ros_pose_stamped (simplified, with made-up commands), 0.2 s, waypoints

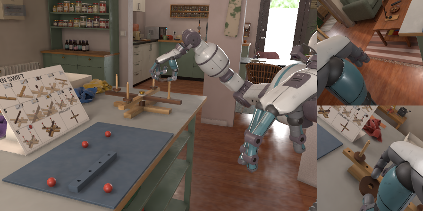R 367 -765 1042, 9 2 -100, 84 -54 6, 24, tips 25 28 134, 25 88 136, 9 56 79. L 585 138 1089, 0 0 -100, -100 0 0, 119, tips 21 14 152, 30 -130 154, 6 -130 154. Base. Camera 1025 494 1331, -43 -86 -28, -90 44 3
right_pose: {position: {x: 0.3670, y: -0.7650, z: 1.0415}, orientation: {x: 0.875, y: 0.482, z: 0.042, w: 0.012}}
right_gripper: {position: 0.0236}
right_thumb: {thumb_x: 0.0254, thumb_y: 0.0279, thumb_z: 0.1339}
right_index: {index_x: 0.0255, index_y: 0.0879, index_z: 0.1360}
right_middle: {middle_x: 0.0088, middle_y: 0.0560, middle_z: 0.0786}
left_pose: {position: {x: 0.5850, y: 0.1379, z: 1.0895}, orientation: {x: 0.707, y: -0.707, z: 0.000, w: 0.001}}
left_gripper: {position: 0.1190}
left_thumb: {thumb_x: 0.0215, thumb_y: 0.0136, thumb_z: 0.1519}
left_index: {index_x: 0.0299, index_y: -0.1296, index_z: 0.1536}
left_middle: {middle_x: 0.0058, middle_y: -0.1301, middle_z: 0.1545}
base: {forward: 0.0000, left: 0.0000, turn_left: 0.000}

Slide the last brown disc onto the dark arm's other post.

right_pose: {position: {x: 0.3102, y: -0.8027, z: 1.0419}, orientation: {x: 0.876, y: 0.480, z: 0.039, w: 0.011}}
right_gripper: {position: 0.0086}
right_thumb: {thumb_x: 0.0280, thumb_y: 0.0502, thumb_z: 0.1244}
right_index: {index_x: 0.0293, index_y: 0.0652, index_z: 0.1260}
left_pose: {position: {x: 0.5851, y: 0.1380, z: 1.0893}, orientation: {x: 0.707, y: -0.707, z: 0.000, w: 0.000}}
base: {forward: 0.0003, left: 0.0001, turn_left: 0.000}
